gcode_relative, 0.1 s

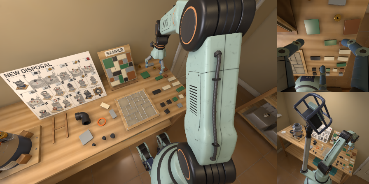R 492 -164 124, 0 1 -100, -50 -87 -1, 109, tips 0 -63 147, 54 31 146, -54 31 146. Base. Camera 42 180 637, 50 -23 -83, -42 -91 0

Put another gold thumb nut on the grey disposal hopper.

G91 G1 X17.4 Y-14.8 Z-13.4 A0.0 B0.0 C0.0 S109.7
